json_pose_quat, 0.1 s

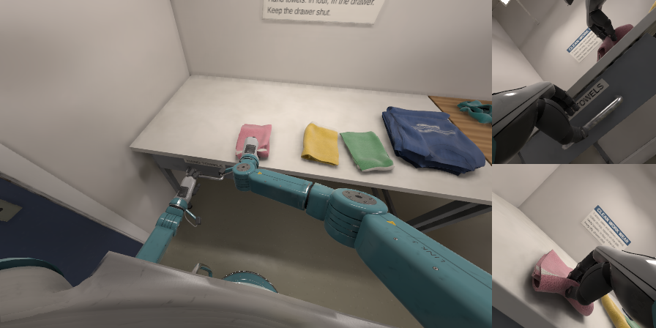R 603 90 860, 59 0 -81, 81 0 59, 2, tips 9 31 124, 21 46 124, 3 51 128. L 478 302 749, 76 2 -65, -65 -2 -76, 36, tips 15 -21 124, 21 -72 125, 4 -72 125. Base. Head 12 52. Camera 138 15 1366, 60 13 -79, 21 -98 0
{"right": {"position": [0.603, 0.090, 0.860], "rotation": [0.221, 0.673, 0.672, 0.218], "gripper": 0.002, "thumb": [0.009, 0.031, 0.124], "index": [0.021, 0.046, 0.124], "middle": [0.003, 0.051, 0.128]}, "left": {"position": [0.478, 0.302, 0.749], "rotation": [0.301, -0.650, 0.634, -0.293], "gripper": 0.036, "thumb": [0.015, -0.021, 0.124], "index": [0.021, -0.072, 0.125], "middle": [0.004, -0.072, 0.125]}, "base": [0.000, 0.000, 0.000], "head": [0.209, 0.909]}

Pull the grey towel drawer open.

{"right": {"position": [0.603, 0.090, 0.859], "rotation": [0.220, 0.673, 0.672, 0.218], "gripper": 0.000, "thumb": [0.020, 0.069, 0.106], "index": [0.018, 0.023, 0.111], "middle": [0.006, 0.034, 0.118]}, "left": {"position": [0.484, 0.302, 0.745]}, "head": [0.212, 0.908]}
